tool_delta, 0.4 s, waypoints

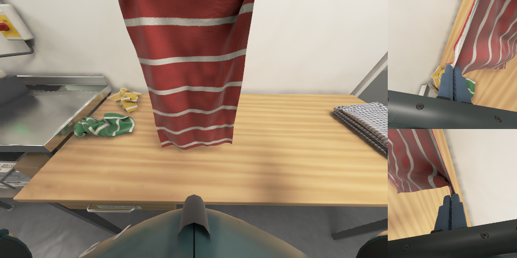R 133 -44 331, -7 69 72, 8 -72 69, 2. L -124 -34 336, 14 69 71, 13 70 -71, 2. Base. Head 0 43. Camera 1278, 0 68 73, 100 0 0

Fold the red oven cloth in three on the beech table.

R499500500500500500498 L500500500500500500498 B503431500
